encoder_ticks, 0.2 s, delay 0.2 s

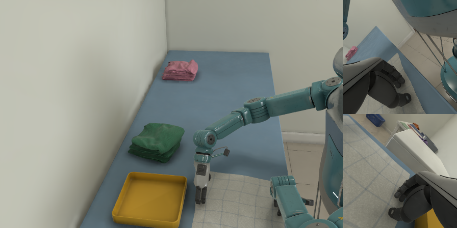R joints 74 22 -71 67 88 -58 -40, 586 -59 16, 0 0 -100, 26 96 0, 26, tips 15 25 124, 21 65 125, 4 66 125. L joints 87 31 -105 122 76 -41 -12, 317 5 15, 0 0 -100, 21 98 0, 25, tips 15 -25 124, 21 -66 125, 4 -65 125. Torso joints 250. Base. Camera 659 904 966, 3 -86 -52, -100 -1 -4
2893,2298,1241,2812,3045,1386,1593,26,15,25,124,21,65,125,4,66,125,3042,2405,849,3433,2910,1580,1916,25,15,-25,124,21,-66,125,4,-65,125,250,0,0,2048

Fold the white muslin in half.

2893,2298,1241,2812,3045,1386,1593,12,16,31,124,21,57,125,4,58,125,3042,2405,848,3433,2909,1580,1916,12,15,-33,124,21,-59,125,4,-57,125,250,0,0,2048
